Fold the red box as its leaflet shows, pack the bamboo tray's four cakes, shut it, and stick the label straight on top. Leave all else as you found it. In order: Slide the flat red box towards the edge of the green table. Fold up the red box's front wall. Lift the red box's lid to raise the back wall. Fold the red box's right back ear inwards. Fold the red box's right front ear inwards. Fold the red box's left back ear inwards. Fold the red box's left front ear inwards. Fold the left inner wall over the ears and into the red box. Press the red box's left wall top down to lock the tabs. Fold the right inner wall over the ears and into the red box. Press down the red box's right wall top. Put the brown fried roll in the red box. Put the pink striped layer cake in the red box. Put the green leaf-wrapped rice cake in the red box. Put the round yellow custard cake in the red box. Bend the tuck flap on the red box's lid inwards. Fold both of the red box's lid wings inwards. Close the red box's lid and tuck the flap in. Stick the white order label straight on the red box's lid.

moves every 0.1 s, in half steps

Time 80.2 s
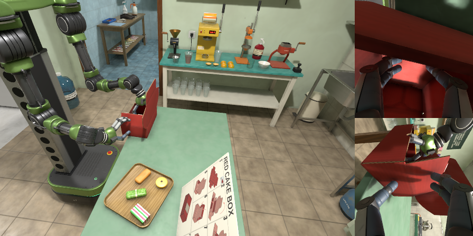C538 R437668443559512579503401514068t500457645i512543647m488542646e329657442 L450684483496594467600505501050t500534645i512468646m488467646e362655541

R527500530433498512500 L496518500499502502500t500503501
R523504529431500511500
R519510527430500513500 Lt500502501i500497502
R516514526428500512500i500499500 Li500496502
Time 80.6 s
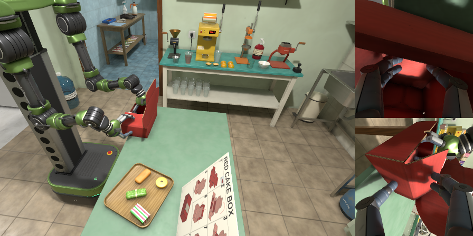C538 R440670447557543570508412547069t500456645i512543647m488542646e331657441 L450684483495594466600505500050t500535646i512469646m488467646e362655541

R514518525426502512500
R514520525424502513500t500501501 Lt500501501
R513524527419502513500i500498500 Li500495502
R514522525418500512500 L495520502
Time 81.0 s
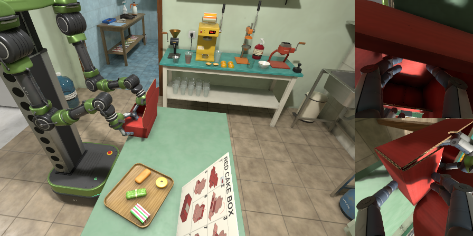C538 R442674451553571547514438578069t500457646i512543647m488542646e335657440 L450684483496594466600505500050t500535646i512469646m488467646e362655541

R510516519436500509500 Li500495502
hold
R502504505t500500499 Li500494502
Ri500498499 Lt500501500
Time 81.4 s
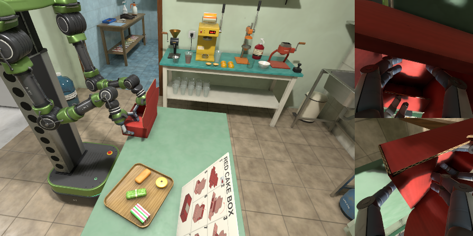C538 R443675452551581530515457589068t500457646i512542647m488542646e339656441 L450684483495594466600505500050t500534646i512468647m488467646e362655541

hold
Li500494502
Rt500504500i500499500m500496500
R505502498494500500500t500505500m500495500 Li500493502
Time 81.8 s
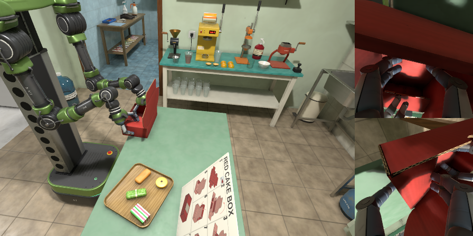C538 R443676452551581530515458589067t500458645i512542646m488541646e339656441 L450684483495594466600505500050t500534645i512468647m488467646e363655541

R510506496487500501500t500500501m500495500
R510510496473500502500t500499500m500495500
R509516499462500504500m500495500
R504518500455500504500i500500501m500495501 Li500492502
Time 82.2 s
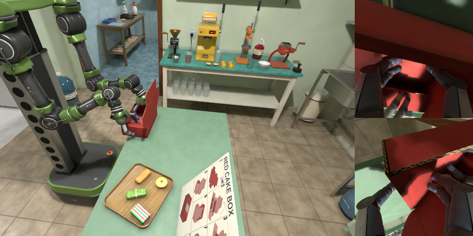C538 R445677451550585519515470594064t500457645i512542646m488535646e340656442 L450684483495594466600505500050t500534645i512468647m488467646e363655541

R504516501453500505500m500495500
R500516500454500503500m500495500
R501514498455500504500t500506500i500495500m500496499
R499514497460500503500
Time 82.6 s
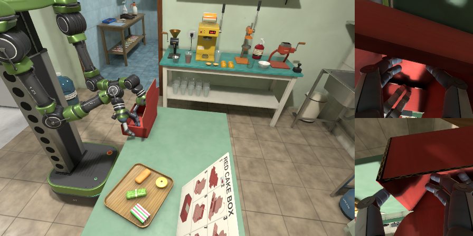C538 R445680451548587498516493599059t500460645i512541647m488530646e342656444 L450684483495594466600505500050t500534645i512468647m488467646e363655541

R500512496464500503500t500507500i500495500m500497500 Li500491501
R500510496470500501500t500505500i500494500m500496500
R500508494474500500500t500505500i500494500m500495500 Li500491502
R499506491t500505499i500494499m500495499 Lt500502501
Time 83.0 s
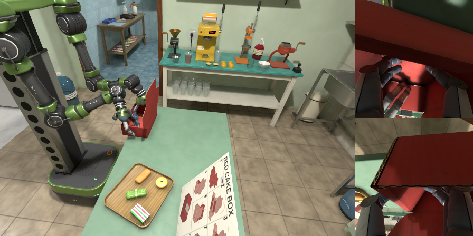C538 R445681450548586484516509598048t500467645i512536647m488527646e343656445 L451684483495594466600505500049t500534645i512467646m488467646e363655541

R499502491494500498500t500505499i500494499m500495499
R500500489503500497500t500504499m500495499
R498498488509500495500i500495500m500495500 Li500491502
R498498488511500494500t500502500i500495500m500495500
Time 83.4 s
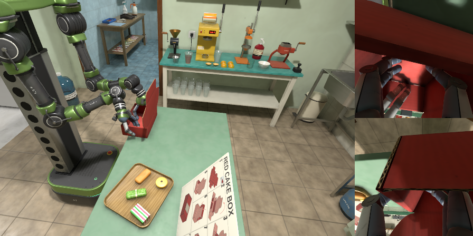C538 R445681448549586485516508598041t500471644i512533646m488525646e342656444 L451684483495594466600505500049t500533646i512467646m488467646e363655541

R498498488511500494500t500502500i500495500m500494500 Lt500503500
R499498487514500493500t500502500
R498498488516500493500t500503500i500496500m500494499
R500498489516502493500t500503500i500496500m500493499 Lt500503501
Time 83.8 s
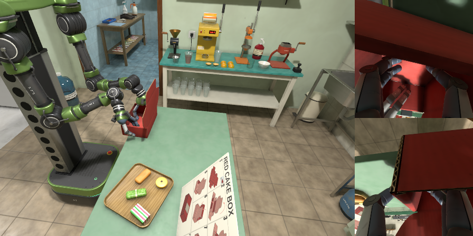C538 R445681447552585491516501599035t500474644i512529646m488523647e340656443 L451684483495594466600505500050t500534645i512467646m488467646e363655541

R499498491515502495500t500504499i500495499m500492498
R500502494513502494500t500504499i500495499m500491498
R500506496510500496500t500505499i500495499m500490498
R501506496t500505499i500494499 Li500490503
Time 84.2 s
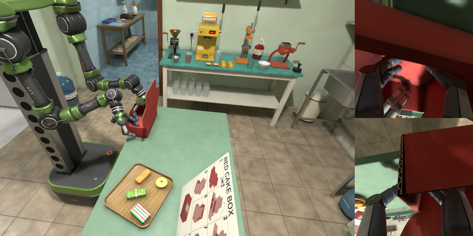C538 R445681446554584496516494599028t500479643i512526646m488522647e338656442 L451684483495594466600505500050t500534645i512468646m488467646e363655541

R501506496t500505499i500494499m500489497
Rt500504499i500493499m500488497
R500504496t500504499m500488497 Lt500503501
Rt500503499i500493499m500488497 Li500489502
Rt500503499i500493498m500487496
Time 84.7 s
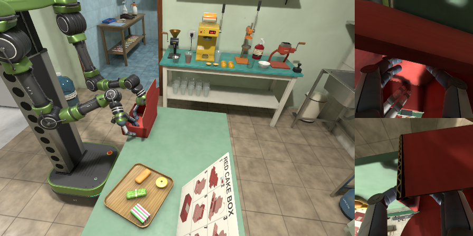C538 R445682447555584498515493599021t500484642i512523646m488520646e338656442 L450684483495594466600505500050t500534646i512468647m488467646e363655541

Rt500504499i500492498 Li500488502
Rm500486496
Rt500505499i500491498
Rt500505498m500485495
Rt500506497i500490497m500484495 Li500488502
Rt500507497i500489497
Rm500483494 L493520501i500487502
Rt500508497i500488497m500482494 Lt500504500
Ri500487496
Rt500509496m500481493
Rt500510496i500486496
Rt500511495m500480493
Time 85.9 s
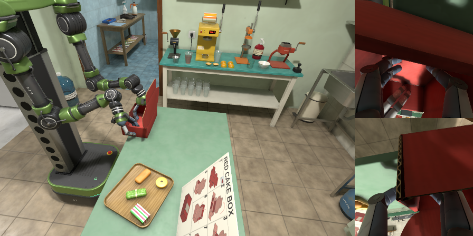C538 R445682447555584498515492599019t500485642i512522645m488519646e338656442 L451684483495594466600506500050t500534645i512468647m488467646e363655541

R499506493t500512495 Li500486501
R499506493500502500500i500485495m500479492
R499504493509502499500t500513494i500484495
R499500491518502499500m500478492
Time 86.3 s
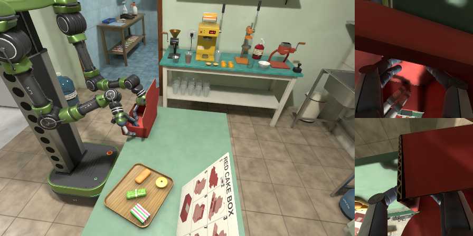C538 R445682447555583500515490598018t500485642i512522645m488519646e337657442 L451684483495594466600505500050t500534645i512467646m488467646e363655541

R497496490527502496500t500514493i500483494m500477491 Li500487502
R498492488533502494500t500515493i500483494
R497488490535502494500i500483494m500476490 Lt500504501
R499486493535500494500t500517492i500483494m500473489
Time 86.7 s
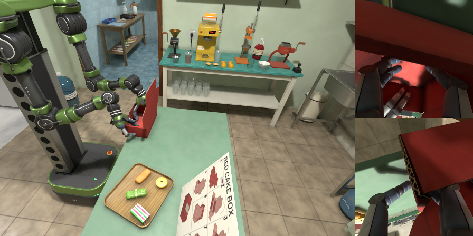C538 R445682446557581513516474595009t500488641i512514644m488515646e335657441 L451684483495594466600505500050t500533645i512466646m488467646e363655541

R499484493533500494500t500518492i500485495m500474489
R500484496528500494500t500519491m500475489 Li500488502
R500488496521502496500t500520490m500475488
R501488498515502495500t500520489i500490496m500473486
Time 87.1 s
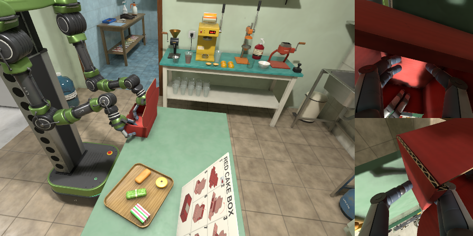C538 R445681445558578524515461591004t500490640i512510643m488513647e333657441 L451684483495594466600505500050t500533645i512466646m488467646e363655541

Rt500521489i500489496m500471485 Lt500505501
hold
R500492500505502498500 Li500489502
R500494500501502498500 Li500489503
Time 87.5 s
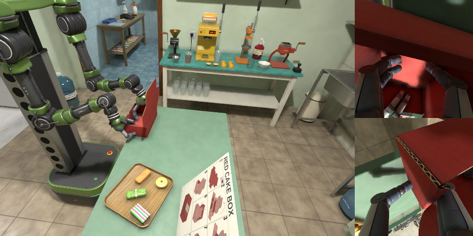C538 R445680445559576526514459590004t500490641i512509644m488513647e333657441 L451684483495594466600505500050t500534645i512466646m488467646e363655541

R499498502482502501500
R500504504461500506500 Lt500505502
R501508507447500509500
R501510507444500510500t500523488i500489495m500470483 Lt500505501
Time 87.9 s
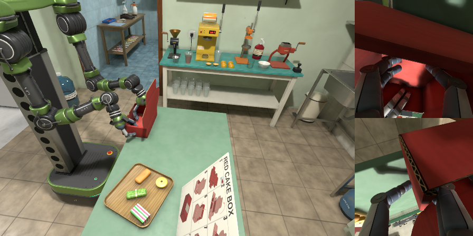C538 R445681445557582511515476596003t500490641i512509644m488511646e334657441 L451684483495594466600505500050t500534646i512467647m488467646e363655541

R500506506457502506500 Li500489502
R500506504
Rt500524486m500473485
hold
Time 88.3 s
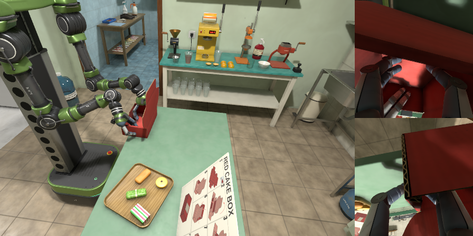C538 R445682446555583498516491598003t500489642i512509643m488510646e337656442 L450684483495594466600505500050t500534646i512467647m488467646e363655541

hold
hold
R500500500499500502500 L496498500
R499498502497500501500 L500472500501498503500
R499496502 L500436500
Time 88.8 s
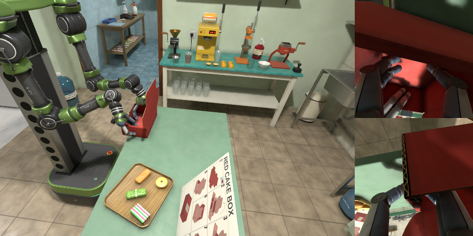C538 R445682446555583498516492598003t500489642i512509643m488510646e337657442 L450684483494594467600506500056t500537646i512461649m488467646e363655541

R499496502497500501500 L503398499t500501499i500498499
Rt500520489i500494498m500477488 L498370499t500497499i500507498
R498498499t500516492i500497499m500480490 L498364499t500496499i500509498
R513500490 L511382494i500507499
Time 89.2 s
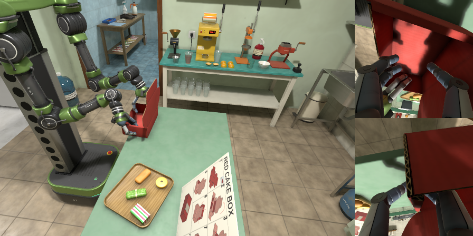C538 R445681446555584497516493599004t500489642i512510644m488510646e338657442 L451667483494594467600506501054t500536645i512463647m488467646e368653538

R530500480500498500500i500496499 L529412488500498500500
R549500468t500519490i500493498m500477488 L548448483500496500500
R564500459500496500500t500522488i500490497m500475487 L561474477
R572500454t500524486i500488496m500473485 L569490474500496500500
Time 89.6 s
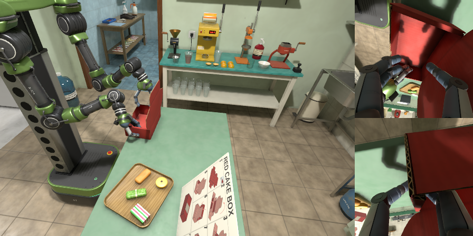C538 R451681442554584498514493599003t500489642i512510644m488510646e342656443 L457656481495594467600506502051t500535645i512466647m488467646e378649533

R575498452498496499500 L571496472500496500500
R569498457498496499500t500524486i500488495m500472485 L566498475
R559498461t500522488i500489496m500474487 L556498479499496497500
R538498474t500517491i500494498m500479489 L536498486
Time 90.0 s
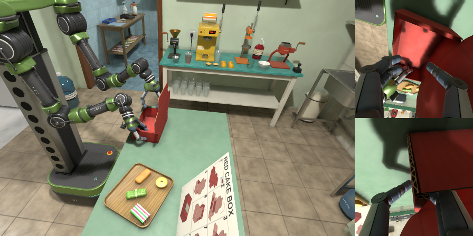C538 R463681435554584499512493599003t500490642i512510644m488509646e351655443 L467656477495594467600507504051t500535645i512466647m488467646e386645529

R520498487t500516492i500495498m500479490 L520498493
L505500498500498500500
L500500500
hold
